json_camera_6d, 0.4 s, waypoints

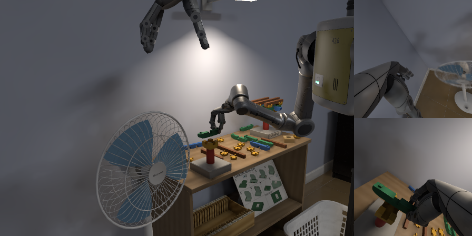R 204 60 1392, -3 95 31, -57 -27 77, 13, tips 16 36 134, 26 65 135, 7 65 135, -11 47 60. L 0 -161 602, 5 97 26, 100 -4 -3, 104, tips 9 10 133, 25 -112 135, 6 -113 135, -11 -113 131. Base. Camera 629, -5 -97 -26
{"right": {"position": [0.204, 0.060, 1.392], "rotation": [-0.818, 0.152, -0.554, -0.574, -0.271, 0.773], "gripper": 0.013, "thumb": [0.016, 0.036, 0.134], "index": [0.026, 0.065, 0.135], "middle": [0.007, 0.065, 0.135], "ring": [-0.011, 0.047, 0.060]}, "left": {"position": [0.000, -0.161, 0.602], "rotation": [0.021, -0.257, 0.966, 0.999, -0.042, -0.033], "gripper": 0.104, "thumb": [0.009, 0.010, 0.133], "index": [0.025, -0.112, 0.135], "middle": [0.006, -0.113, 0.135], "ring": [-0.011, -0.113, 0.131]}, "base": [0.000, 0.000, 0.000]}

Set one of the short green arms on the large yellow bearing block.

{"right": {"position": [0.206, 0.074, 1.395], "rotation": [-0.818, 0.151, -0.556, -0.574, -0.278, 0.770], "gripper": 0.000, "thumb": [0.018, 0.057, 0.126], "index": [0.023, 0.055, 0.132], "middle": [0.007, 0.056, 0.132], "ring": [-0.011, 0.046, 0.060]}, "left": {"position": [0.000, -0.161, 0.603], "rotation": [0.021, -0.257, 0.966, 0.999, -0.042, -0.032], "gripper": 0.104, "thumb": [0.009, 0.010, 0.133], "index": [0.025, -0.112, 0.135], "middle": [0.006, -0.113, 0.135], "ring": [-0.011, -0.113, 0.131]}, "base": [0.000, 0.000, 0.000]}
